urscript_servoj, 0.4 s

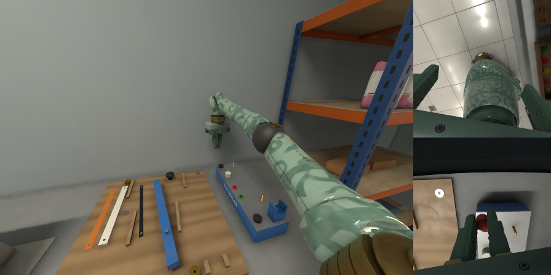R joints 122 49 -86 37 -145 133 137, 619 -547 147, 0 1 -100, -32 -95 -1, 15. L joints 63 96 -35 144 142 -116 119, 331 350 63, -7 -1 -100, 49 -87 -3, 110. Torso joints 152. Base. Head -46 20. Camera 223 -66 422, 65 -67 -35, -72 -70 0
servoj([2.1254, 0.8570, -1.4959, 0.6386, -2.5316, 2.3280, 2.3829]) # right
rq_move(221) # right
servoj([1.1004, 1.6758, -0.6161, 2.5118, 2.4806, -2.0226, 2.0701]) # left
rq_move(0) # left
set_torso([0.152])
set_base([0.000, 0.000, 0.0000])
set_head([-0.7995, 0.3547])

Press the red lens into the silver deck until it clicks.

servoj([2.1196, 0.9692, -1.4862, 0.8741, -2.5192, 2.3612, 2.4265]) # right
rq_move(255) # right
servoj([1.1009, 1.6766, -0.6159, 2.5126, 2.4811, -2.0220, 2.0703]) # left
set_base([0.000, 0.000, -0.0001])
